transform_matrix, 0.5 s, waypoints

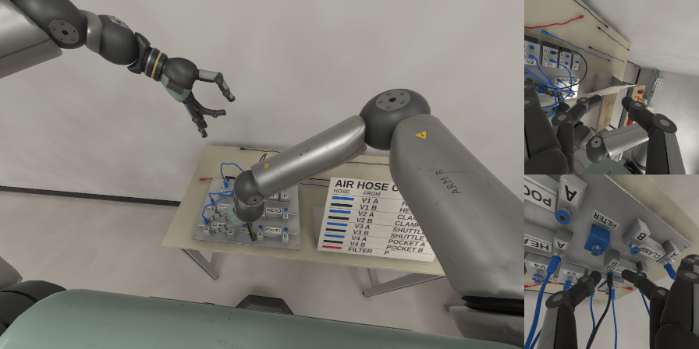R 439 125 964, 38 26 -89, -57 82 -1, 29, tips 0 -25 145, 23 100 132, 0 22 146, -23 102 130. L 565 156 1322, 21 -76 -61, 14 -59 79, 29, tips 0 24 145, 23 -103 129, 0 -22 147, -23 -101 130. Base. Head 6 49. Camera 133 11 1554, 65 6 -76, 10 -99 0
right matrix: -0.727 -0.572 0.379 0.439 -0.511 0.820 0.257 0.125 -0.458 -0.007 -0.889 0.964; gripper: 0.029; thumb: 0.000 -0.025 0.145; index: 0.023 0.100 0.132; middle: 0.000 0.022 0.146; ring: -0.023 0.102 0.130
left matrix: 0.967 0.139 0.212 0.565 0.253 -0.595 -0.763 0.156 0.020 0.792 -0.610 1.322; gripper: 0.029; thumb: 0.000 0.024 0.145; index: 0.023 -0.103 0.129; middle: 0.000 -0.022 0.147; ring: -0.023 -0.101 0.130
base: 0.000 0.000 0.000
head: 0.101 0.859

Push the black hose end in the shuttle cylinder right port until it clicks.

right matrix: -0.724 -0.576 0.379 0.469 -0.516 0.817 0.257 0.140 -0.457 -0.010 -0.889 0.958; gripper: 0.030; index: 0.023 0.104 0.128; middle: 0.000 0.023 0.146; ring: -0.023 0.103 0.129
left index: 0.023 -0.102 0.129; middle: 0.000 -0.021 0.146; ring: -0.023 -0.103 0.129
head: 0.102 0.856
